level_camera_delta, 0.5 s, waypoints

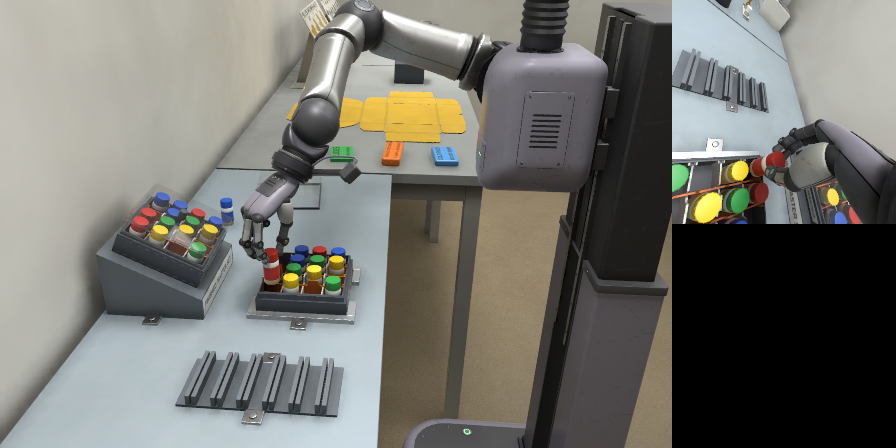R -98 434 808, 0 100 1, -77 0 -63, 16, tips 13 25 104, 20 54 105, 5 54 105, -9 36 47. Base. Camera 533, 0 43 90, 100 0 0

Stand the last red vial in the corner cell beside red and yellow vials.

R500502501500500500485t502514495i499493497m500493498r500500500 B500500500
